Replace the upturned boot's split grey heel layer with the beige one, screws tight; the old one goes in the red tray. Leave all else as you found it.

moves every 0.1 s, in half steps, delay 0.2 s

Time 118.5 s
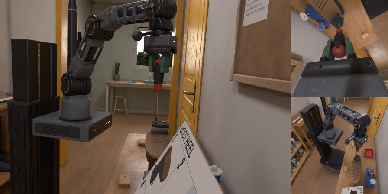C508 R507505444501600500413501549031e446465502

R499504498499396502500
R499504498499394502500
R499504498498394501500
R499504496498394501500
R499504496499394502500
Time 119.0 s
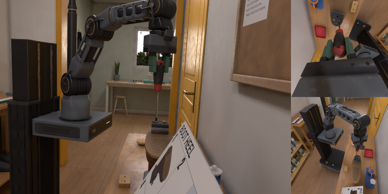C508 R506505444501600500411501454031e445465502

R499504496498394501500
R501504496498394501500
R501504496498394501500
R501504496498394501500
R501504496498394501500
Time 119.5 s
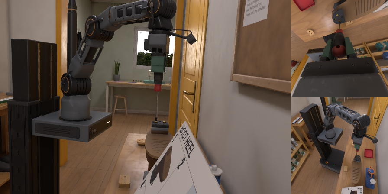C508 R506505444500600501491501400031e446465502

R503504497498396501500
R503504497498394501500
R503504497498394499500
R502504499498394499500
R502504499498396499500
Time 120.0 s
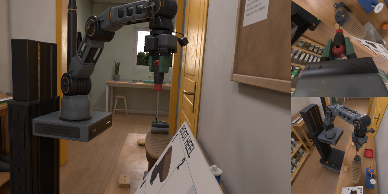C508 R506505443500600500579501439031e446466501

R504504499498394499500
R504504499500394500500
R504504499500400500500
R502504501500440500500
R500504500500478500500
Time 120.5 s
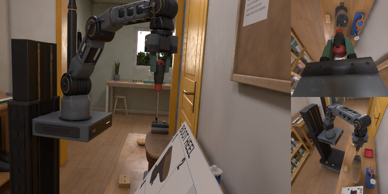C508 R507505443499600500595500532031e447466501

hold
hold
R502498501500498500500
R502492501500506500500
R500492500501544498500
R499496498501584498500
